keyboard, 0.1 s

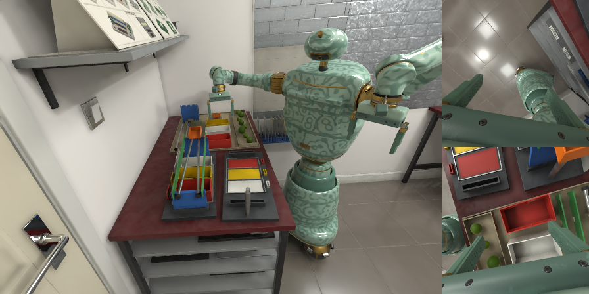R -23 412 1062, 2 96 -29, -100 2 0, 110. L 448 342 572, -1 100 0, -62 0 78, 110. Base. Camera 592, -3 50 87, 100 6 0

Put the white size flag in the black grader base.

R> f10 w14 i3 j1
